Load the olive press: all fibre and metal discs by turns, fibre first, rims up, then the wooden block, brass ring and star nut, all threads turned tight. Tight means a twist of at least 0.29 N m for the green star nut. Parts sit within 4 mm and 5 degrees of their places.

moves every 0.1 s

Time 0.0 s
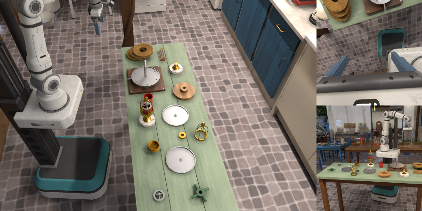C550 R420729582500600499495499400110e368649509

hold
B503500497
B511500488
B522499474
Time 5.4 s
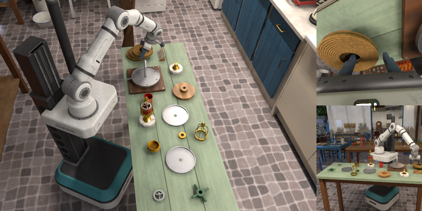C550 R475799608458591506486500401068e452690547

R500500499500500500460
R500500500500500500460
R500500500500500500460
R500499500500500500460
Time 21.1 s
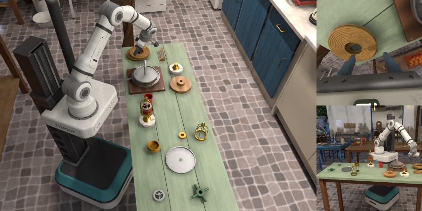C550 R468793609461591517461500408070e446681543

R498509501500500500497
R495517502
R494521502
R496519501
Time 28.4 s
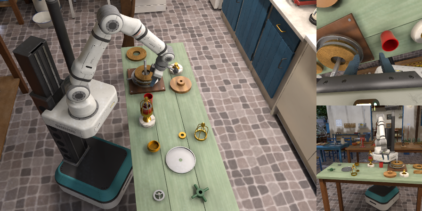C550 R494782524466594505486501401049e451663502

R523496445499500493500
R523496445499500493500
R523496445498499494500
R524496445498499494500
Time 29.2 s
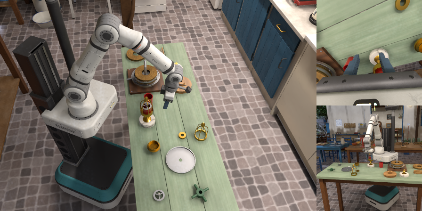C550 R512780480483598503486501401049e451662483

R524505446498500494500
R523513448498500494500
R522519449499500494500
R521524451499500494500
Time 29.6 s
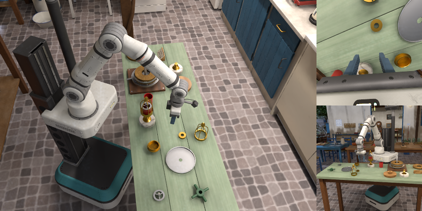C550 R521785459491600502486501401049e457666474

R521526452499500495500
R520528453499500495500
R520529454499500495500
R518526460499500495500
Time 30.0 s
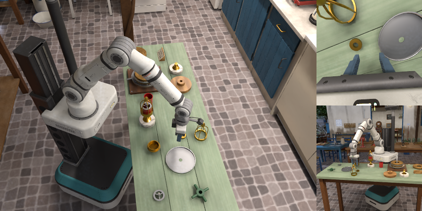C550 R529797440497600501486501401049e465674463

R514520469499500496500
R508513480
hold
R501501498
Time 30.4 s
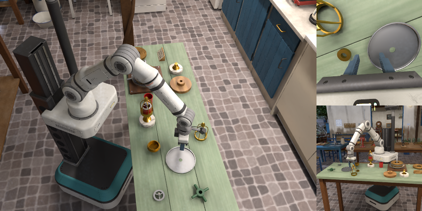C550 R532801433500600501486501401049e469679458

hold
hold
R500507501499500500473
R500514502
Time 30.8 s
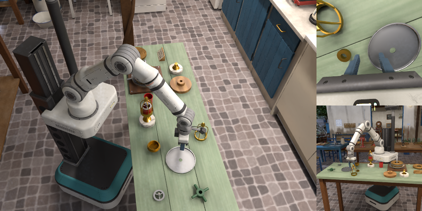C550 R532803433500600500486500401043e469680458

R499518503
R499516501
R499513501
R500511500
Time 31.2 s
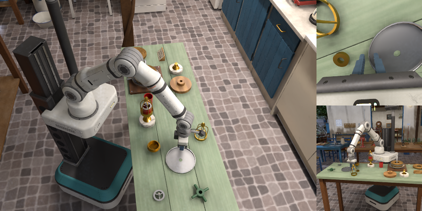C550 R532809434500600500486500401022e472683457

R500507500
hold
R500501500
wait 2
R500501500500500500478
hold
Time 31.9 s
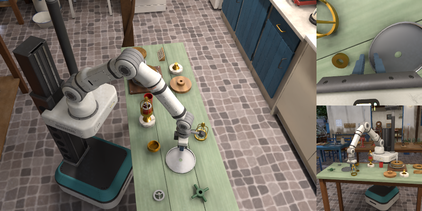C550 R532810434500600500486500401022e473684457

hold
hold
hold
hold
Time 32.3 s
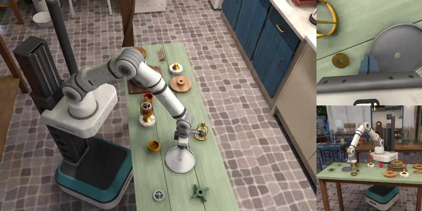C550 R532810434500600500486499401002e473684457

R499495500
R499483500
R499469504500501499500
R497458511500502499500
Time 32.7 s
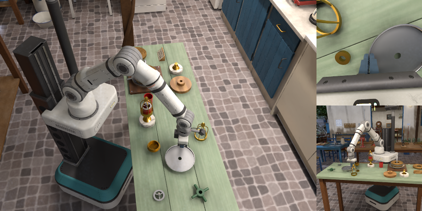C550 R532804434500600500486500401002e470680458

R494451520500504500500
R493448525500505500500
R491448528500505500500
R491449529500506500500
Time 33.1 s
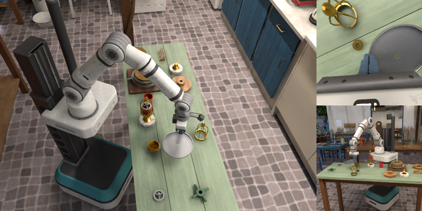C550 R529784443501600500479500402002e459668466

R491449529500506501500
R492449529500506501500
R492449529500506500500
R491449530500506500500
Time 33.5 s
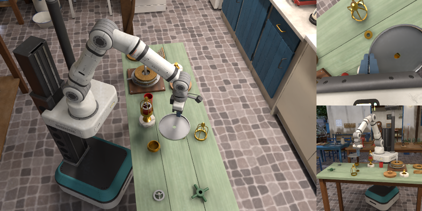C550 R526764455500600500471500404002e447660473

R490452533500506500500
R489456537500506500500
R488463543500506500500
R486470548500506501500
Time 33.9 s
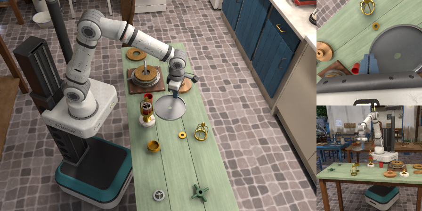C550 R522746470501600500462500407002e435654480

R485479552500506501500
R484487554501506500500
R483494555501506500500
R483499556500506500500
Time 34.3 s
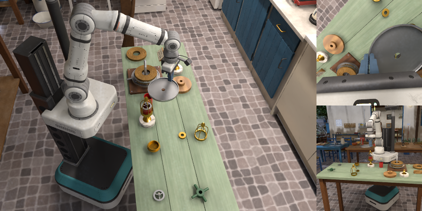C550 R516740491501600500454500411002e428651486

R484504557500506501500
R483508557500505501500
R483512556501505501500
R484515555501505500500
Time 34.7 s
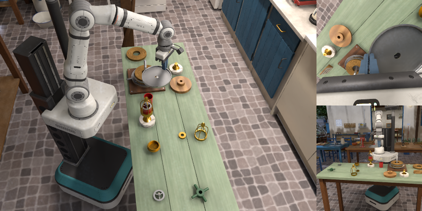C550 R509743514500600500448500415002e425651491

R485520553500505500500
R485524552500504500500
R485526551500504501500
R485527550501504501500
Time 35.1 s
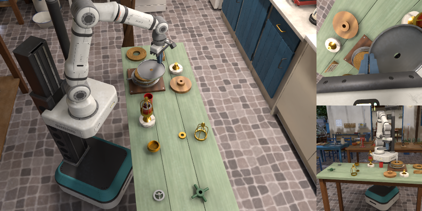C550 R503751535500600500442500418002e428653498

R487525544501504500500
R490521534500503500500
R493513521
R497506510
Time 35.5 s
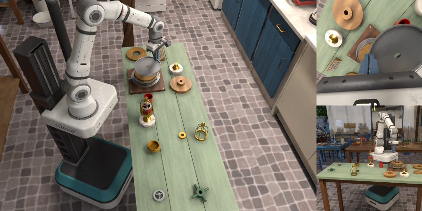C550 R499760549501600500439500421002e432655505

hold
hold
R498500512
R495501526
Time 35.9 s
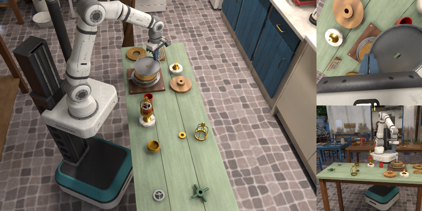C550 R499760551501600500439500421002e432655506

R491502541
R490502546
R491507540
R494512528
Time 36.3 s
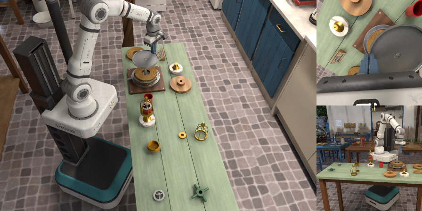C550 R496761566501600499439500421002e434658514

R497515513
R500516504
R500521500
R500527500500500501500
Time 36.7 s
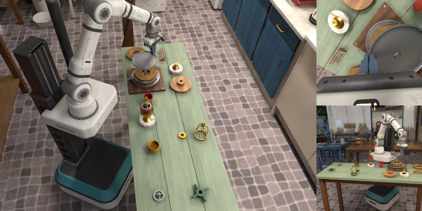C550 R495769572501600500439500421002e437661518

R500534500
R500538500
R500537499
R499533499
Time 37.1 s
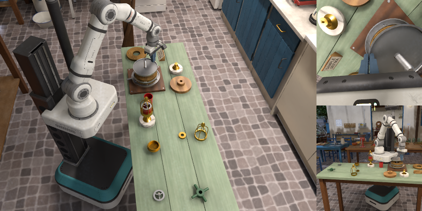C550 R495784572500600500439500421002e442666523

R500525499
R500518500
R500509500
R499503500
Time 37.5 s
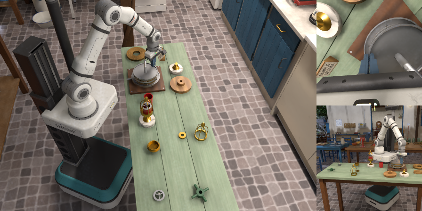C550 R495792572500600499439499421002e446669526

hold
hold
R500500500
R500501500500500500540
R500500500500500500540
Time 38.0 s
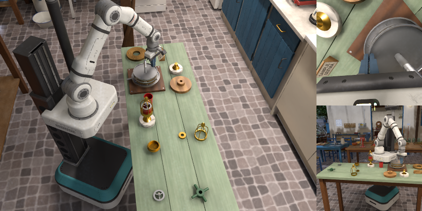C550 R495792571500600500439500421003e446669526

R500500500500500500540
R500500500500500500540
R500500500500500500540
R500500500500500500540
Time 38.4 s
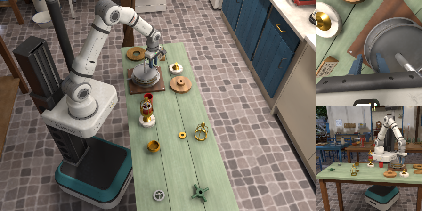C550 R495792572500600500439500421039e446669526

hold
hold
hold
hold
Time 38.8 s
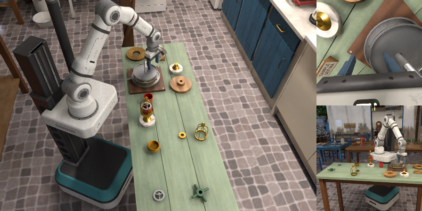C550 R495792572500600500439500421070e446669526

hold
hold
R499494500
R499483500
R491478510502500502500
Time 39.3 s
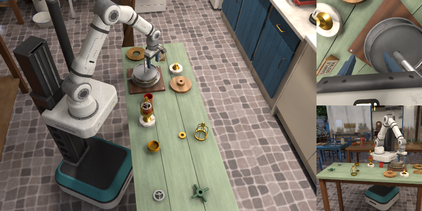C550 R495788572500600500439500421070e445668525

R476483526506500506500
R464493539508500510500
R459500544509500512500
R459508544509500512500
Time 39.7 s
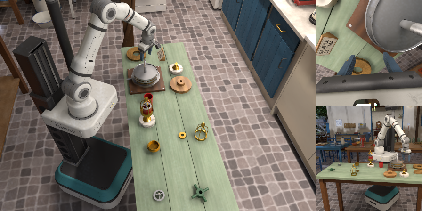C550 R481785587487599510439500421070e441667528

R459516544509500512500
R460521543509500511500
R462524542509500511500
R466522536507500510500
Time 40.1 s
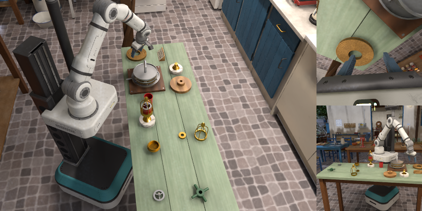C550 R465793604472594522439500421070e441673537

R474518528506500508500
R483511518504500505500
R492505508
hold
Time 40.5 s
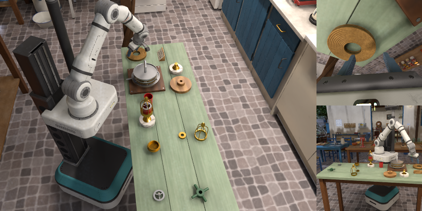C550 R459797611467591525439500421070e441678543

hold
hold
hold
R498509502
R496517504
